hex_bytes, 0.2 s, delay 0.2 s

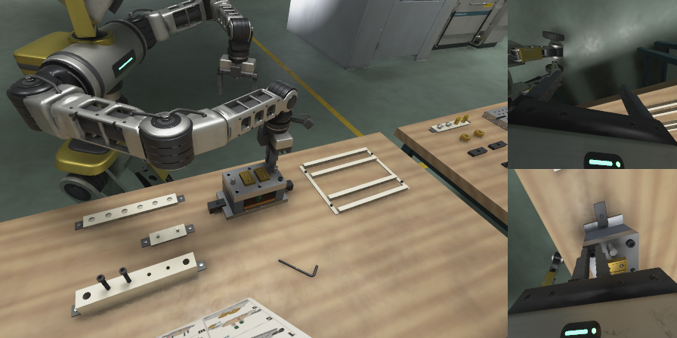R 89 518 563, 0 100 0, 37 0 -93, 12. L -23 469 855, 0 100 0, 99 0 -15, 106. Base. Camera 627, 5 70 71, 100 -8 0

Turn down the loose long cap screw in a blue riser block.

8008008007F97FFD87FFF800800800800800800096800800800
